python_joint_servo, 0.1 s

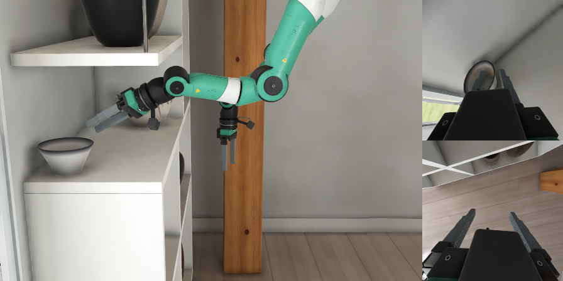R joints -3 30 25 0 -55 3, 354 -181 757, 0 0 -100, 0 -100 0, 80. L joints 31 16 85 20 -42 -56, 509 434 1021, 85 23 -48, -3 -88 -48, 32. Torso joints 412. Base. Camera -226 1542 1312, 34 -91 -25, -94 -35 0
right.servo_j([-0.053, 0.527, 0.431, 0.000, -0.958, 0.053])
right.gripper.move(0.080)
left.servo_j([0.533, 0.277, 1.486, 0.354, -0.739, -0.974])
left.gripper.move(0.032)
torso.move(0.412)
base.move(0.000, 0.000, 0.000)

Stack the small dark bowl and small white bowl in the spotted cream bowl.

right.servo_j([-0.054, 0.528, 0.430, 0.000, -0.958, 0.054])
left.servo_j([0.530, 0.368, 1.318, 0.347, -0.725, -0.980])
